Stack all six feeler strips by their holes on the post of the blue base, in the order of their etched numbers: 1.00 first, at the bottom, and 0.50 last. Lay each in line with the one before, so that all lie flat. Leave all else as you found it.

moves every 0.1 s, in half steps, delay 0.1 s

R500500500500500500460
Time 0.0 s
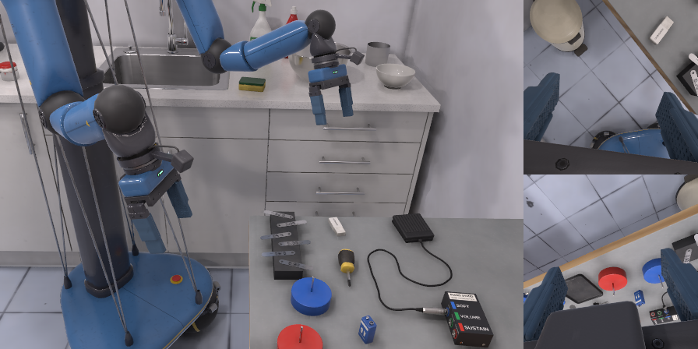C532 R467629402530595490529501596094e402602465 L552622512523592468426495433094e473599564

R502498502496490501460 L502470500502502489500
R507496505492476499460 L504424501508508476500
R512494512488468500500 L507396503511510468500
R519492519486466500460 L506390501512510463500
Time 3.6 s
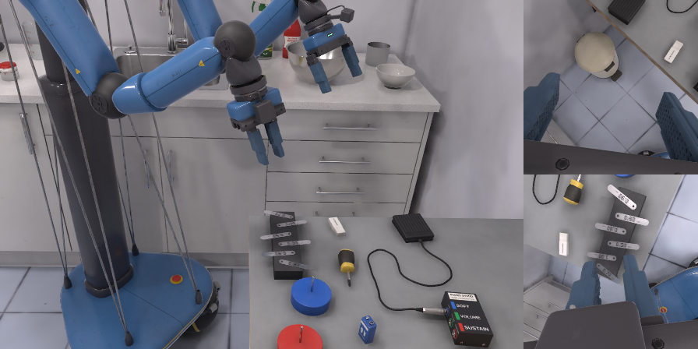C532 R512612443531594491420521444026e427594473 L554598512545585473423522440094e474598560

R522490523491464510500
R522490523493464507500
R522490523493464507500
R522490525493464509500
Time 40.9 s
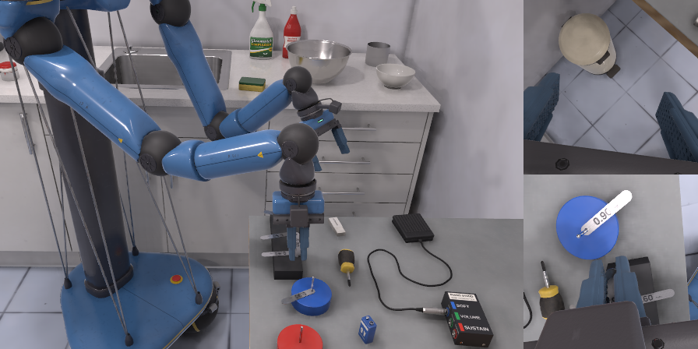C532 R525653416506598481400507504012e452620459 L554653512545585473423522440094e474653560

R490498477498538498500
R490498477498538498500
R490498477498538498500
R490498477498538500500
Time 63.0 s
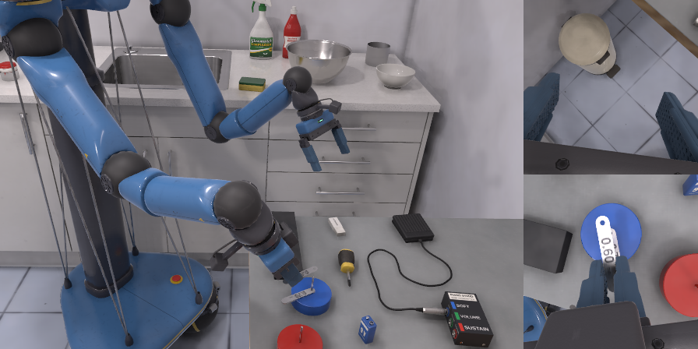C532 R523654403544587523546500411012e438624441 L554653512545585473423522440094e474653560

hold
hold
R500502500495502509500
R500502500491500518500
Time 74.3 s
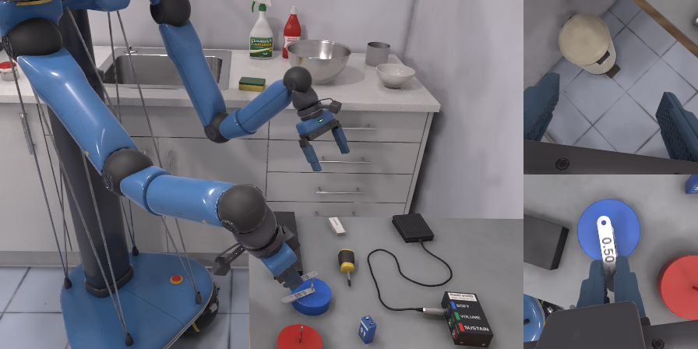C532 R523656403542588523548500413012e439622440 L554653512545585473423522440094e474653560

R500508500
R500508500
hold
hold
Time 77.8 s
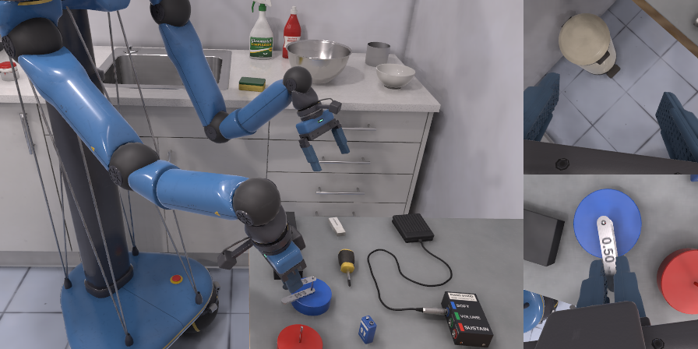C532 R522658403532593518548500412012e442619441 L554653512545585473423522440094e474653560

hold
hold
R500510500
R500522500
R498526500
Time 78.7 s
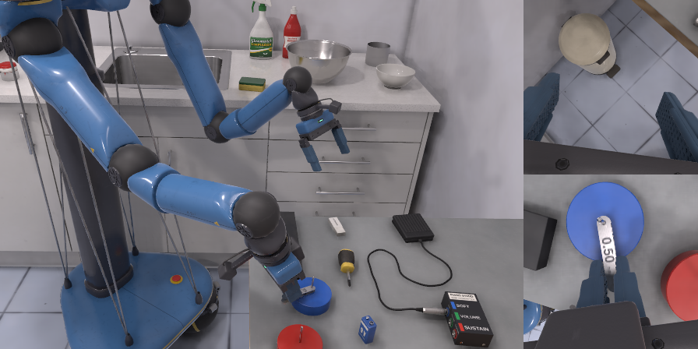C532 R523664403532593518548500412012e442620442 L554653512545585473423522440094e474653560

hold
hold
hold
R498500502
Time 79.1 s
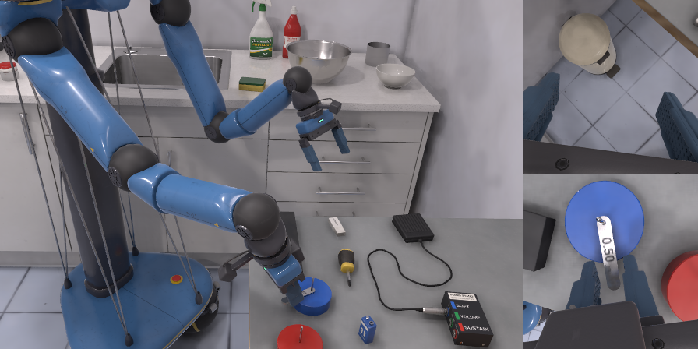C532 R523665403532593518548500412026e442620442 L554653512545585473423522440094e474653560

hold
hold
hold
R500456500
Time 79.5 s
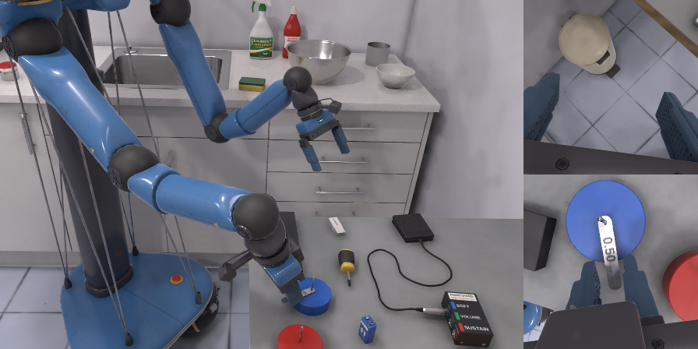C532 R522665403532593518548500412026e442620442 L554653512545585473423522440094e474653560

R496414501498502500500
R485406509491502497500
R472422517485502494540
R459444523483504495540
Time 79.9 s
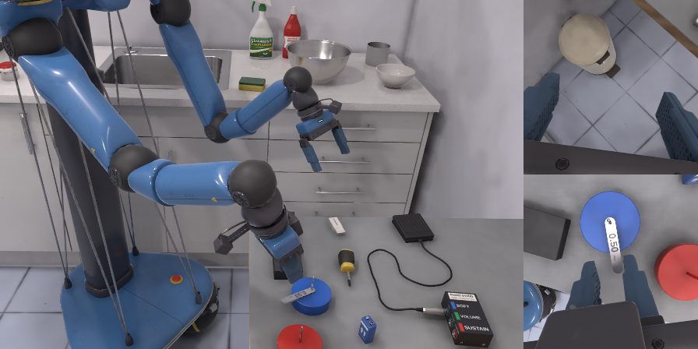C532 R520649404534593513547496412026e442620442 L554653512545585473423522440094e474653560

R452464526483504495540
R450484529483502493540
R452496530483502493540
R452500528483504495540
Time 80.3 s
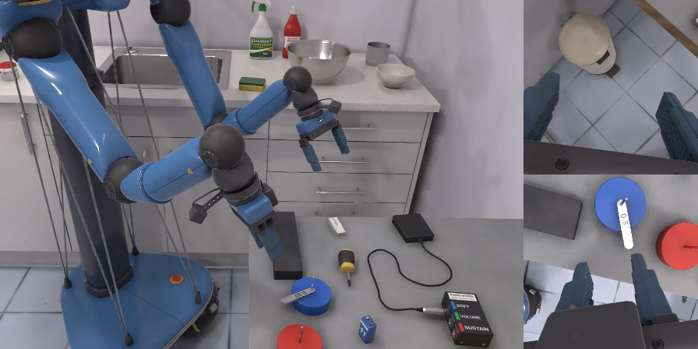C532 R510642410539592500544481412047e436632448 L554653512545585473423522440094e474653560

R454500528483504495540
R463500520481504495500
R474500513483504495500
R487500506491502495500
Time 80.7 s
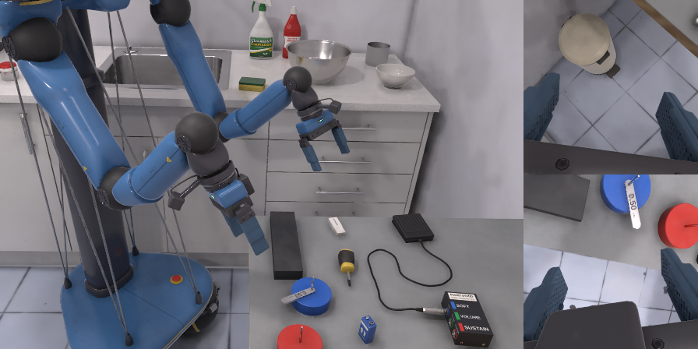C532 R501642414543589486540467415094e428642456 L554653512545585473423522440094e474653560

hold
R500500500
hold
hold
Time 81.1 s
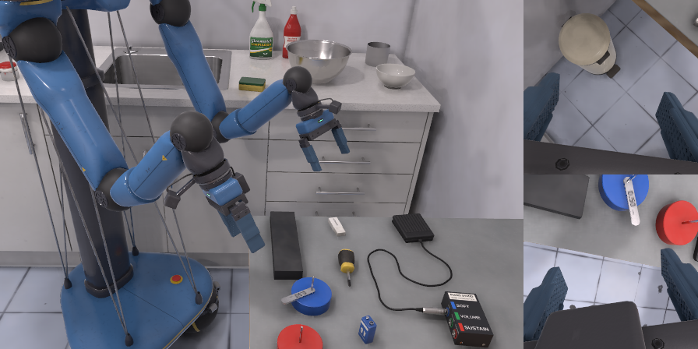C532 R500642415544588483539464415094e426645459 L554653512545585473423522440094e474653560

hold
hold
hold
hold
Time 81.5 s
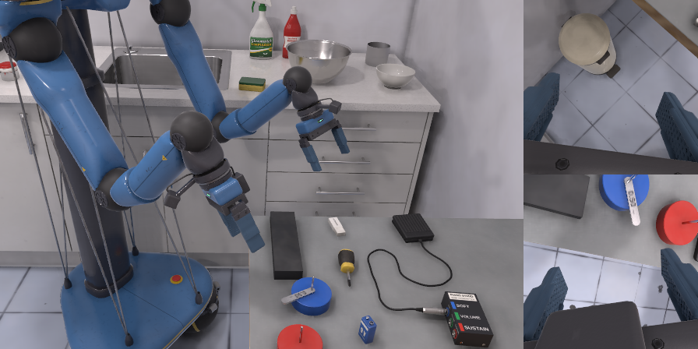C532 R500642415544588483539464415094e426645458 L554653512545585473423522440094e474653560

hold
hold
hold
hold
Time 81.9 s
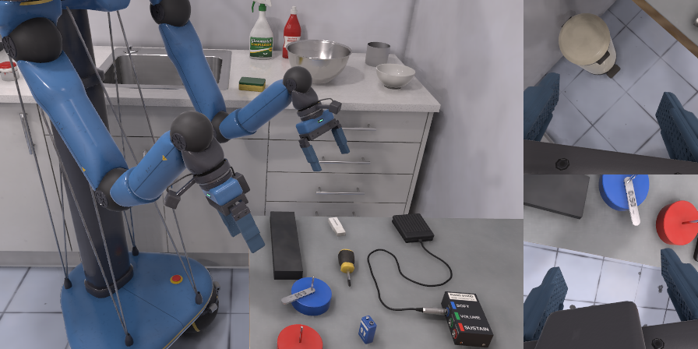C532 R500642415544588483539464415094e426645458 L554653512545585473423522440094e474653560

done
